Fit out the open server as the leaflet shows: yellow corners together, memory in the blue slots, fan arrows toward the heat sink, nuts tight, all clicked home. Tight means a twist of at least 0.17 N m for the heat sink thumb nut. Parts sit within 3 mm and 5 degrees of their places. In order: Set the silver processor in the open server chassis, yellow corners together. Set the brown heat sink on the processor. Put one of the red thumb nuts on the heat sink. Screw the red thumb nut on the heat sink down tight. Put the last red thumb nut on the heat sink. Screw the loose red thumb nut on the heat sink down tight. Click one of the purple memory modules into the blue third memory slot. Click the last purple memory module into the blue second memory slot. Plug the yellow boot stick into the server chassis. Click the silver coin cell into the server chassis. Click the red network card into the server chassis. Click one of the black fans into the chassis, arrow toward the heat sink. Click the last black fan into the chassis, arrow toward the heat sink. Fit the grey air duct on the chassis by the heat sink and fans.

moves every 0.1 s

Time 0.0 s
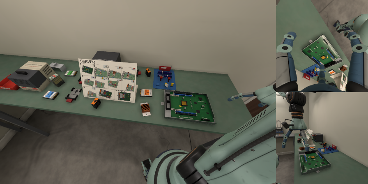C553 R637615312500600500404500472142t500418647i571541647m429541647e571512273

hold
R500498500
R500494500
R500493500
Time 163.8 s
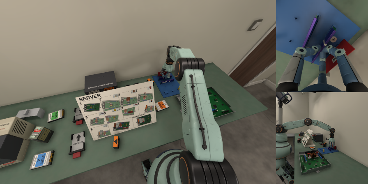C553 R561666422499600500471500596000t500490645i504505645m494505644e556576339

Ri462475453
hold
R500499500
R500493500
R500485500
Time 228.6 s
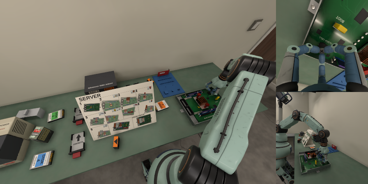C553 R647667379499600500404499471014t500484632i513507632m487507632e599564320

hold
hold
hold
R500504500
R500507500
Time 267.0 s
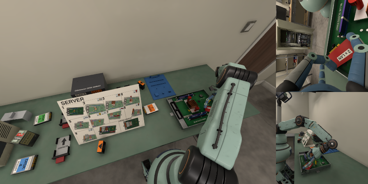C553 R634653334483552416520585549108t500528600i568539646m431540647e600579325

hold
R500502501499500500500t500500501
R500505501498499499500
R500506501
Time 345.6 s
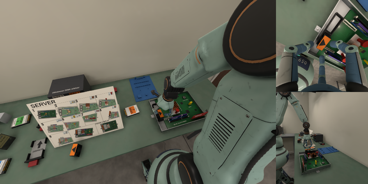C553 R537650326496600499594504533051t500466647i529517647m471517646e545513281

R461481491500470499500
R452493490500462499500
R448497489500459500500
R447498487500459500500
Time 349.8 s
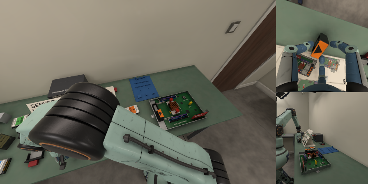C553 R411662272500600500400500497051t500466647i529517647m471517646e478544267

hold
Rt500505500i496498500
Rt500505500i496498500m504498500
Rt500505500i496498500m504498500
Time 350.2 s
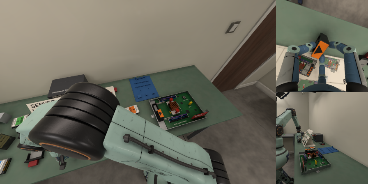C553 R411662272500600500400500497039t500473647i524514647m475514646e478544267

Rt500505500i496498500m504498500
Rt500501500i496497500m504498500
Ri500499500m504497500
Ri501500500m504497500
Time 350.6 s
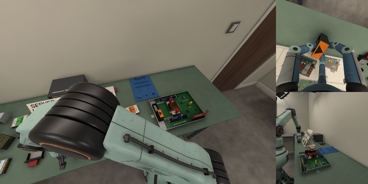C553 R411662272500600500400500497035t500473647i522513647m479513647e478544267

Rm504497500
Rm505497500
Rm505497499
Rt500514495i485491493m514491493
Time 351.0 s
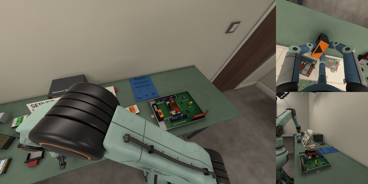C553 R411662272500600500400500497034t500473647i523513647m482512647e478544267

Rt500525488i471483483m526484482
Rt500534481i464479473m533478471
Rt500533480i474481479m527478475
Rt500535479i483480484m518477481
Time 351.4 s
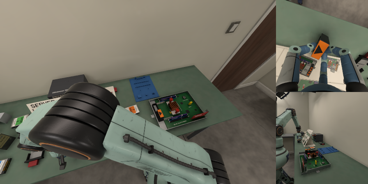C553 R411662272500600500400500497016t500476646i506511641m495511641e478544267

Rt500533481i485479485m517476482
Rm516475482
hold
Ri486478486m515475483
R500495500
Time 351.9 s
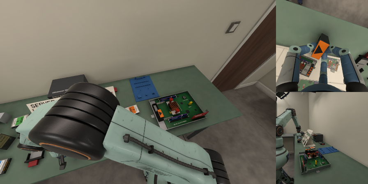C553 R411662272500600500400500497016t500476646i506510641m495511642e478544267

R500486500t500533480i487477486m514474483
R505476503500503500500
R515467509499508500500t500534480i489477486m512473483
R529467518499515500500
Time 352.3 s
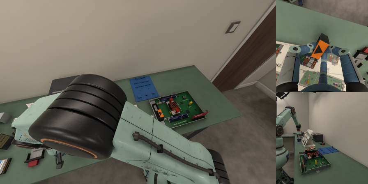C553 R414653274499600500400499502015t500475646i506510642m495510642e483538267

R542475526500523499500i490477488m511473484
R550482530500528499500
R552485531500529499500t500535479i492477488m509472484
R553485531500529499500
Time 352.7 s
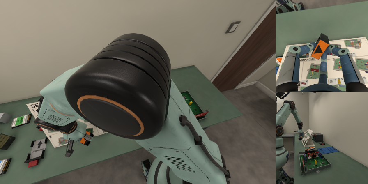C553 R434644286499600499408500539015t500475646i506510642m495510642e499525272

R552486531500529499500i493476489m508471485
R552488532500529499500
R553490532500529499500i495476489m507471485
R554491531500531499500
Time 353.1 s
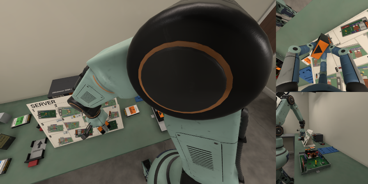C553 R456638300499600499433500574015t500475646i506509642m495509642e516517275

R554493531500536499500t500536478i496475489m507472486
R553495530499539498500
R553497530499541498500
R553498530499541499500
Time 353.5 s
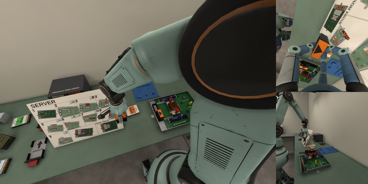C553 R479636313499600498483502599015t500474646i507509642m495509642e528513275

R554499530499542499500
R553500529499541499500
R554501530499541500500
R554501530499541500500
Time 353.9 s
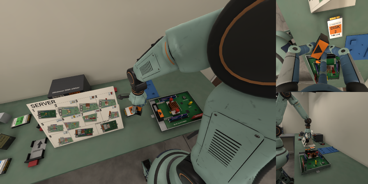C553 R499636324498600496537504593015t500474646i507509642m495509642e537512276

R554501530499541500500t500537477i497475490m506473487
R554502530499541500500
R554502529500542500500
R545512525500535499500
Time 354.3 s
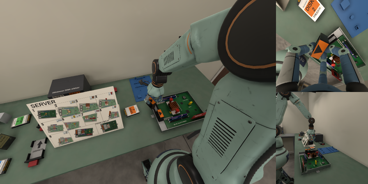C553 R525636338493600497588507548015t500475646i507509642m495509642e543513280

R533528518500525499500
R519536511500514500500
R508534505501506500500
R501523501501501499500
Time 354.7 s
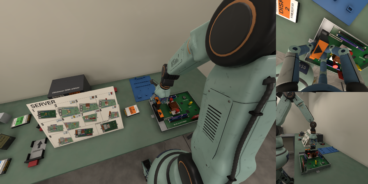C553 R534649343493600498597508524015t500475646i507509642m495509642e544518292

R500511500
hold
hold
hold
R500501500
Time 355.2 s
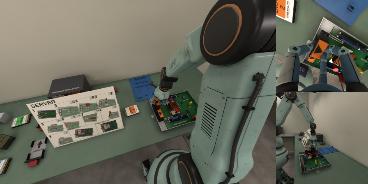C553 R535652344494600499597507525015t500475646i507509642m495509642e544519294

R500503499501500499500
R500505499502501499500t500537476i498475491
R500505500502501499500
R501505500
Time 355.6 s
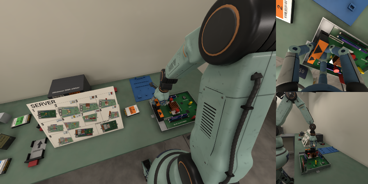C553 R535654344495600501597505524015t500475646i507509642m495509642e543519295

R501504500501500499500
R500503499
R500502499
R500502500
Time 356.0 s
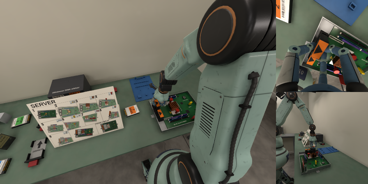C553 R535655343496600502597504524015t500475646i507509643m495509642e543520295

R500503501
R500503500
R500504500
hold
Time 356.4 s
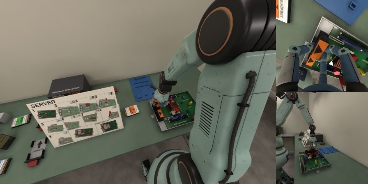C553 R535656343496600502597504524015t500475646i507509643m495509642e543520296

R500501500
hold
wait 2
R499502500
R499504500
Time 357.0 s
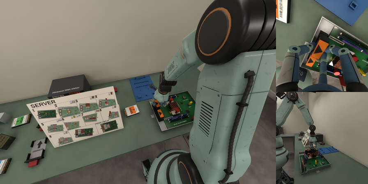C553 R535657344496600502597504524015t500475646i507509643m495509642e543521297

R500505500
R500506500
R500506500
R500505500
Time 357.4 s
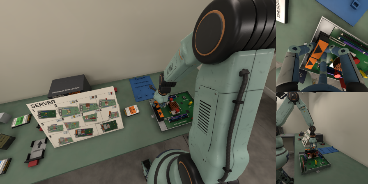C553 R535659344496600502597504524015t500475646i507509643m495509642e543522299

R500505500
R500505500
R500505500
R499505500
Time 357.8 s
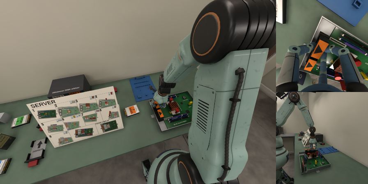C553 R535661344496600502597504524015t500475646i507509642m495509642e542523300

R499507500i497475490m505473488
R500509500
R500511500t500534482i477482478m522481477
R499513500499500500500
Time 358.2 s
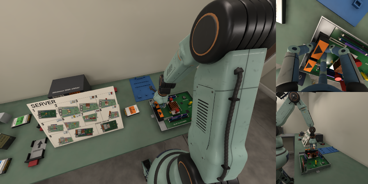C553 R535662344495600502597504524015t500475646i507509642m495509642e542523301

hold
hold
R500508500
R500505500
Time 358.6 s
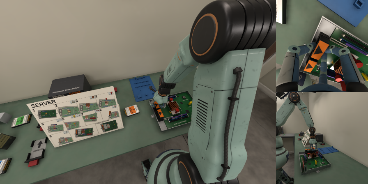C553 R535662344495600502597505524015t500475645i507510641m496510641e542523302

R500503500
R500500500
Ri478481480m521480479
hold
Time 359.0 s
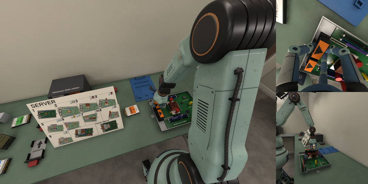C553 R535662343495600501597504524016t500476646i507510642m496511641e542523301

hold
R501501501t500517493i488489491m512489491
Rt500499500i500499500m500499500
Rt500498500i502501500m498501500
Rt500496500i503502500m497502500
R500501500t500493500i511505502m487506502
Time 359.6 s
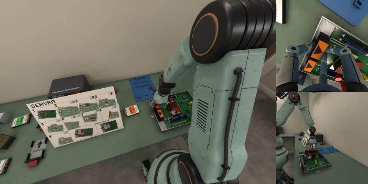C553 R535662344495600501597504524022t500472646i509512642m493512642e542523301

Rt500491500i514505503m484506503
Rt500495501i514503504m484503504
Rt500501501i510502503m489501503
Ri506501502m493500502
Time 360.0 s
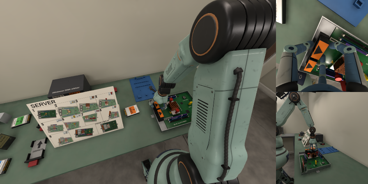C553 R535662343496600501597504524045t500466647i524516646m476516646e542523301

Rt500503500i504500501m496500501
R500493500
R500481500
R496468502m499500500
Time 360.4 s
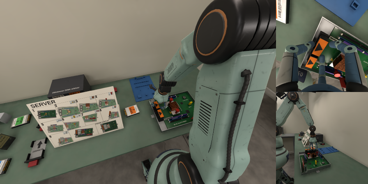C553 R535656343496600501597504524046t500468647i527515647m473516647e543521298

R488457504
R475458508
R460468513499499499500
R450477517499498499500
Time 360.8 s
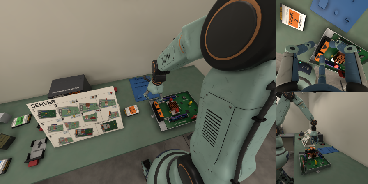C553 R521640348497600501597503525047t500468647i527515647m473516647e540516288

R446481518
R446482518500499500500
R446481518500499499500
R447481518
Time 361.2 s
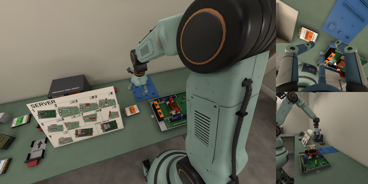C553 R498632355499600501596501527047t500468647i527515647m473516647e532519291

R447481517499499500500
R446481517499498500500
R446482518500498500500
R447482518
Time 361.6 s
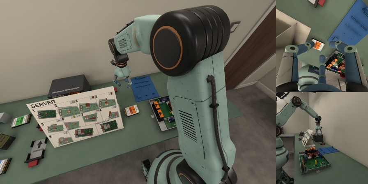C553 R475624363500600500596501529047t500468647i527515647m473516647e522525297

R449483517500499500500
R458485513
R470490509500499500500
R484494506
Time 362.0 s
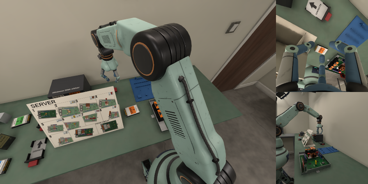C553 R459618368500600499595500530047t500468647i527515647m473516647e512534302

R494497503
hold
R500500500
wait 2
B500502500
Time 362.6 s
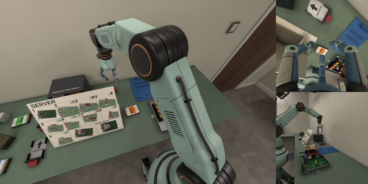C553 R458618368500600499595500530047t500468647i527515647m473516647e511535303

B500504500
B500507500
B500509500
B501511500
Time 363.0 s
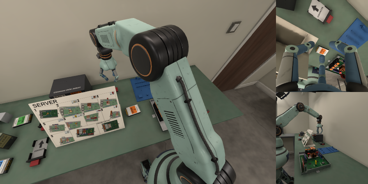C553 R458618368500600499595500530047t500468647i527515647m473516647e511535303

B501513500
B501514500
B500516500
B500519500
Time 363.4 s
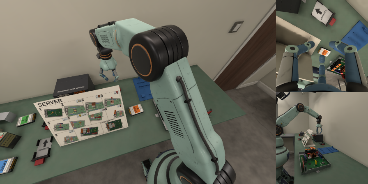C553 R458618368500600499595500530047t500468647i527515647m473516647e511535303

B501521500
B501523500
B501524500
B501526500
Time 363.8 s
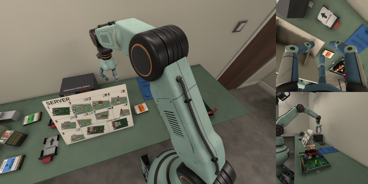C553 R458618368500600499595500530047t500468647i527515647m473516647e511535303

B501528500
B501529500
B501531500
B501532500
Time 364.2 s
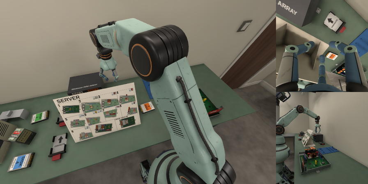C553 R458618368500600499595500530047t500468647i527515647m473516647e511535303

B501533500
B501534500
B501536500
B501537500
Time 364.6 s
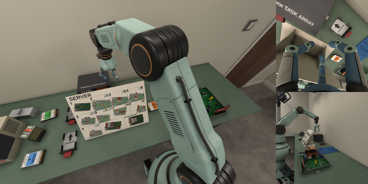C553 R458618368500600499595500530047t500468647i527515647m473516647e511535303

B501538501
B501539501
B502539500
B502539500
